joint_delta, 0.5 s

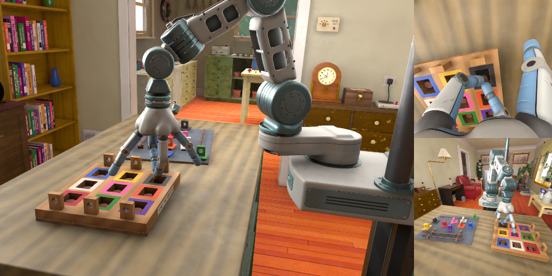R joints -22 -4 11 120 0 48 -100, 507 204 64, 0 0 -100, -59 81 0, 0, tips 0 -10 157, 110 0 149, 0 9 157, -110 0 149. Torso joints 585. Base. Camera 230 978 396, 19 -94 -29, -98 -21 4

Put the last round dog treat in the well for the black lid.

R502497533513501458498500t500499500i510500493m500501500r490500493 B500500500
